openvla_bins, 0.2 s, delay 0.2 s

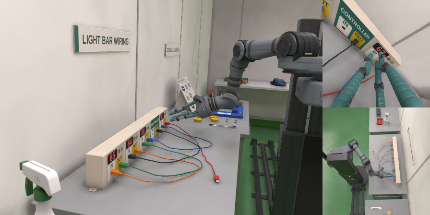R 58 48 1460, -89 30 34, -34 -94 -9, 22. Base. Camera 442, 4 -98 -21

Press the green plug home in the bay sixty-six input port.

118 136 93 128 128 128 45 128 128 128
